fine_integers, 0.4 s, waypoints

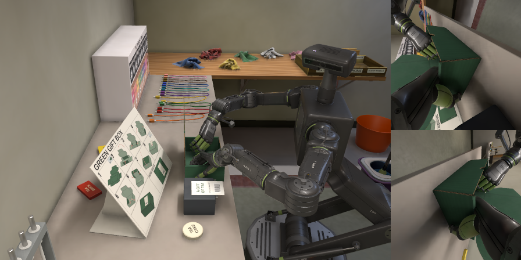R 538 51 24, 67 10 -73, -28 95 -13, 21, tips 16 32 124, 21 68 125, 4 68 125, -12 66 122, -28 70 110. L 488 269 31, 64 24 -73, -23 97 12, 9, tips 17 -38 123, 21 -62 123, 4 -61 124, -13 -62 122, -28 -64 109. Base. Camera 295 1264 804, 17 -86 -49, -98 -21 2
53827,5079,2353,-4030,23573,-147,2149,1584,3183,12405,2080,6816,12489,435,6847,12510,-1218,6638,12159,-2779,7037,11005,48829,26908,3089,-2249,23912,2547,896,1657,-3770,12332,2055,-6240,12342,410,-6093,12423,-1270,-6171,12161,-2756,-6361,10935,0,0,0

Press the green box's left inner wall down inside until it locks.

53814,5072,2123,-4063,23510,-102,5116,1521,1389,12428,2077,7962,12543,436,7938,12494,-1218,7993,12178,-2781,8120,10939,48862,26891,3097,-2235,23894,2532,4992,1556,-1422,12432,2056,-7933,12570,410,-7858,12518,-1270,-7800,12160,-2759,-8135,10907,-2,-2,-1
